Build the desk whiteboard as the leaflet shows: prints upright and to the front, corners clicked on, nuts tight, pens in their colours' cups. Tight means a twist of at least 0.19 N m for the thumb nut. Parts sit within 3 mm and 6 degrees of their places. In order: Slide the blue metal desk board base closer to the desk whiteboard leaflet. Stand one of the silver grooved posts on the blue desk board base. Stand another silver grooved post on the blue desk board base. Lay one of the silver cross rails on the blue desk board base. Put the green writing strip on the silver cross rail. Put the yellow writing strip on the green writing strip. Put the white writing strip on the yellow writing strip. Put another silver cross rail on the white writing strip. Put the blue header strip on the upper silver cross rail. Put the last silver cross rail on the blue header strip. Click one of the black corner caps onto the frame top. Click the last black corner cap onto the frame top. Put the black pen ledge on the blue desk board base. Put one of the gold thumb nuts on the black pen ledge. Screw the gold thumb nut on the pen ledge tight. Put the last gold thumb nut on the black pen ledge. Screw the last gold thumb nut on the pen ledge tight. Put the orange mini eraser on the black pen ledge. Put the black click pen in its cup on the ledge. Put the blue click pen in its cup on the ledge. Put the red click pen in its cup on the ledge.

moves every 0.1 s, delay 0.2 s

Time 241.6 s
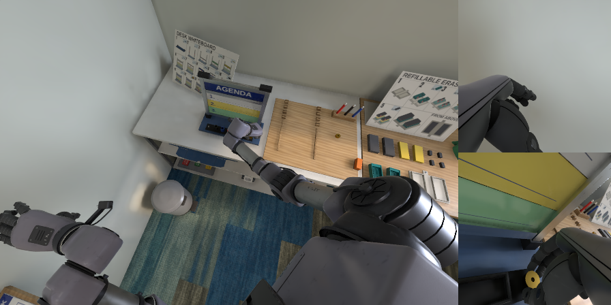C566 R529707366500600499577500563023t514527624i522565625m505565625r488541558l473539553e551648281 L381617257434571526572569492096t515512623i526395624m505394625r484394622l460398603e462650184

R501499500501473501500t503535485i499484494m500485493r500500497l500500497
R501499502501488501500t502531487m500487494r500500497l500500498
R501499502500495501500t501528489i499485495m500488495r500500497l500500498
Rt500526490i499486496m500489496r500500497l500500498
Rt499524490i499488496m500490496r500501497
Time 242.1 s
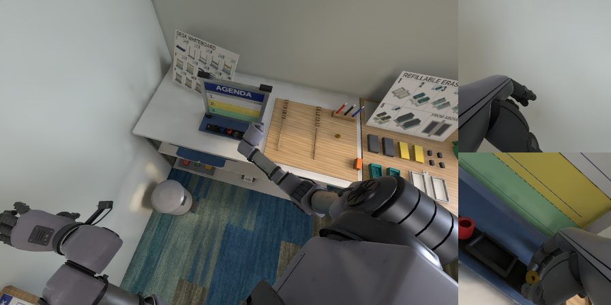C566 R529707366501600500524500597017t517531624i522564625m505563624r489540561l473538555e567650274 L381617257434571526572569492096t515512623i526395624m505394625r484394622l460398603e462650184

Rt499522492i499489497m500492497l500501498
Rt498519493i499490497m500493497r500501498l500501498
R500499502501501500500t498516495i499492498m500494498r500501498
R501499502501516500500t497515495m500495498l500501499
R501499502500537500500r500501499l500501499
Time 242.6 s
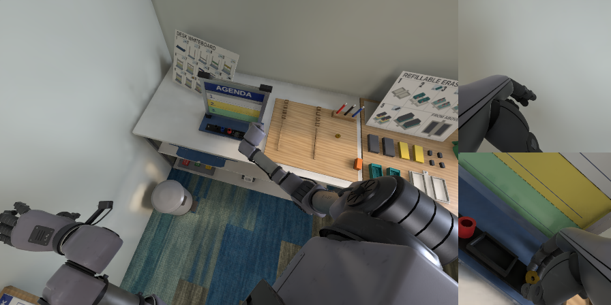C566 R529707366500600499523500597017t517531624i522564625m505563625r488541557l473539552e568650274 L381617257434571526572569492096t515512623i526395624m505394625r484394622l460398603e462650184

R501500502500551500500i500493497
R502500501500555499500t501514496i500494498r500501500l500501499
R503500500500556499500t505512497i500497499m500495498
R502499500499555499500t507515496i500495499m500495498
R501499500499543499500t508518495i500493498m500494498
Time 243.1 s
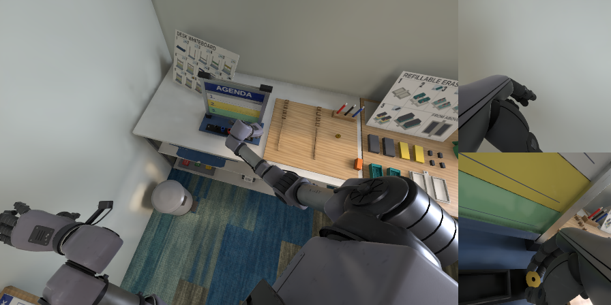C566 R529707366499600500588500547018t510530624i522563625m505563625r488543556l472540551e548646284 L381617257434571526571569492096t515512623i526395624m505394625r484394622l460398603e462650184

R500498502500525499500m500496499
R501499502500513500500t504508498i500496499m500498499
R501499502t500499500i500499500m500501500
R500499502500485500500i500501500
R500499502500461500500t501499500m500502500
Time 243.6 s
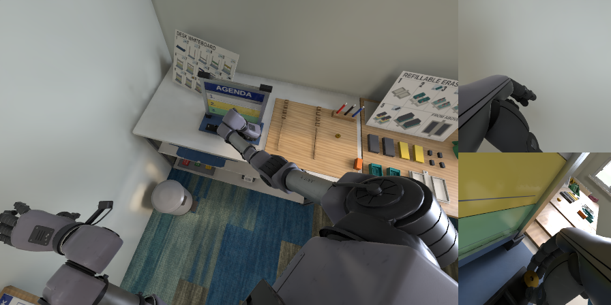C566 R529707366500600500600500504018t509529624i522564625m505562624r488543556l472540550e539640293 L381617257434571526572569492096t515512623i526395624m505394625r484394622l460398603e462650184

R500501500500459500500t501500500i500502500
R500500500500474500500t501499500i500502500m500502500
R499500501500488500500t501495500i501505500m500505500r500499501l500499501
R500500501500495500500t506500500i500500501m500501501r500497510l501497509
Ri500495500m500497501
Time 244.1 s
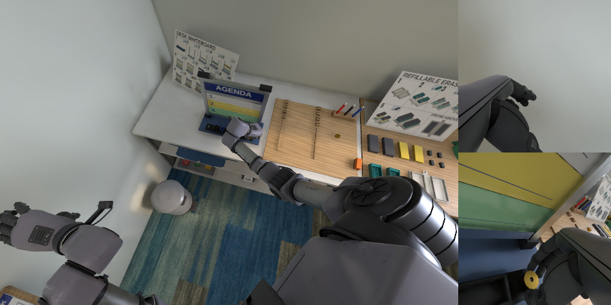C566 R529707366501600500586500551024t510527624i522566625m505564624r488543556l472540550e548646284 L381617257434571526572569492096t515512623i526395624m505394625r484394622l460398603e462650184

Rt504501500i499490500m500492501
Ri499493499m500495500
Ri500499500m500495500
R499500499500505501500t501512498i500495498m500496498
R499500499500513501500t502527491i499487495m500490494r500500497l500500498
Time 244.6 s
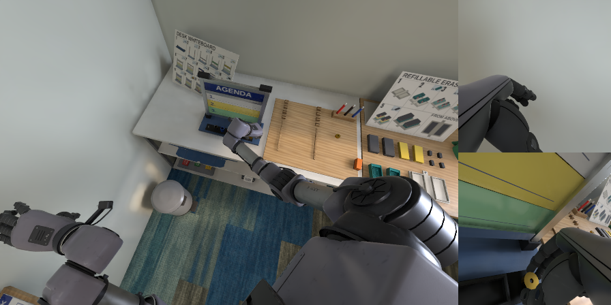C566 R529707366501600500585500553022t515525624i522562626m505561626r489540566l473537559e549647283 L381618257434571526572569492096t515512623i526395624m505394625r484394622l460398603e462650184

R499500500500519500500t504538483i498479491m500483490
R499500500500520500500t505534486i498481493m500484492r500500497l500500497
R500500500500520500500t506529489i499483494m500486493r500500497
R500499500500520500500t508532487i498481493m500484492l500500498
R500499500500516500500t510536484i498480491m500483491r500500497l500500498
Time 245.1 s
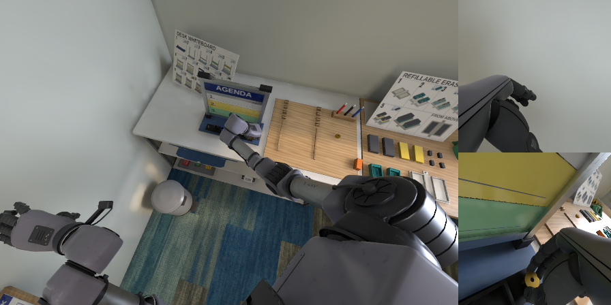C566 R529707366500600500596500528017t511529623i522561625m505560625r489540563l473537557e544644287 L381617257434571526572569492096t515512623i526395624m505394625r484394622l460398603e462650184

R500500500500512500500t511536483i498479491r500501497l500500498
R500500500499509500500t512536483l500500498
R499499501499505500500r500501497l500501498
R500499500500502500500t513536483r500501498l500501498
hold
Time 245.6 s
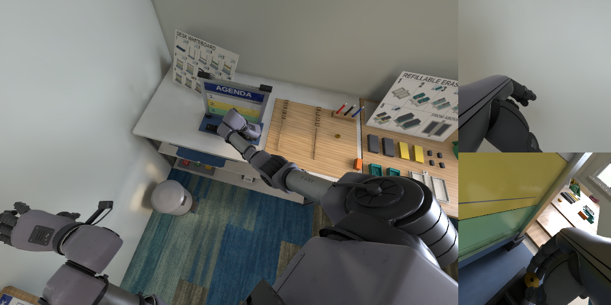C566 R529707366500600500600500505016t510529623i522561625m505560624r488541558l473537554e539640293 L381617257434571526572569492096t515512623i526395624m505394625r484394622l460398603e462650184

R500500501500501500500t513535484i498480492m500484492r500501499l500501499
hold
Rt513534485m500485493r500501499l500501499
Rt512531488i498482493m500487494l500501499
Rt506515496i499492497m500494497
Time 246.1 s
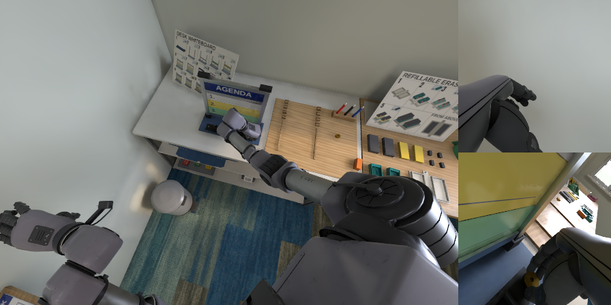C566 R529707366500600500600500504016t511529623i522561625m505559624r488543556l472539552e539639294 L381617257434571526572569492096t515512623i526395624m505394625r484394622l460398603e462650184

Rt499500500i500499500m500500499r500499501l500499501
Rt499500500i500501500m500501500l500499501
Rt500500499
R499500500t501500500i500501500m500501500
Rt501499500i500502500m500501500
Rt502496500i501506500m500506500r500500501l500500501
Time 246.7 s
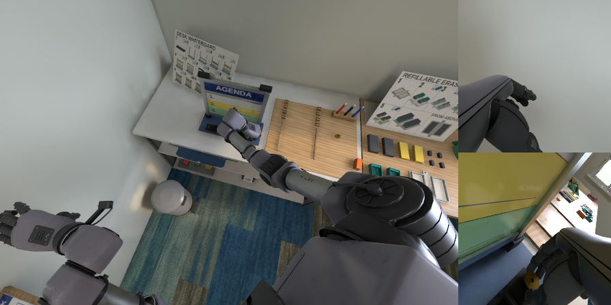C566 R529707366500600500600500504021t509527623i522563626m505562625r488542556l473539552e539639294 L381617257434571526572569492096t515512623i526395624m505394625r484394622l460398603e462650184

Rt504494500i501509499m500510500r500499505l500499504
Rt504496500i501506499r500499505l500499505
Rt503499501i500503500m500504501r500499506l500499505
Rr500499505l500500504
Rm500499500
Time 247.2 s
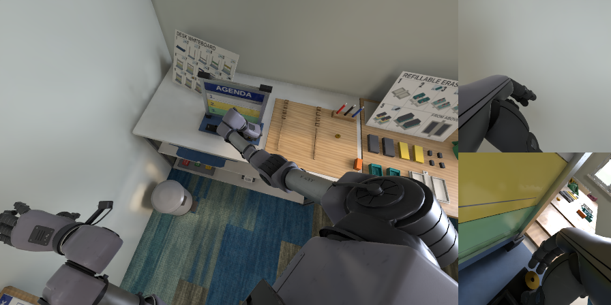C566 R529707366500600500600500504035t514522624i523571625m505572625r489541561l473538556e538639294 L381617257434571526572569492096t515512623i526395624m505394625r484394622l460398603e462650184

Rr500500502l500500501
Rr500500501
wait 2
R501488500501500500500
R505477501503500500500
R519477504509498501500
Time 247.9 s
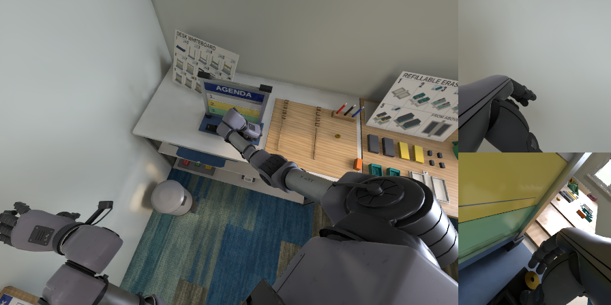C566 R529705366500600500600500504034t514522625i523571626m505571625r489540566l473538559e539640293 L381617257434571526572569492096t515512623i526395624m505394625r484394622l460398603e462650184

R535485506515495502500
R551491505517491503500
R561495505515487502500m500501500
R563499505509483500500
R562503505502480499500
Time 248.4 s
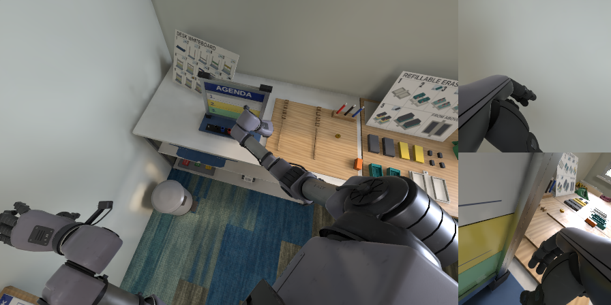C566 R546698369495598521599502513034t514522625i523571626m505571625r489540566l473538559e558646285 L381617257434571526572569492096t515512623i526395624m505394625r484394622l460398603e462650184

R563508507495479497500
R562510510491481495500t501499500
R561511515488483495500
R559509518487487495500
R560506520488491495500
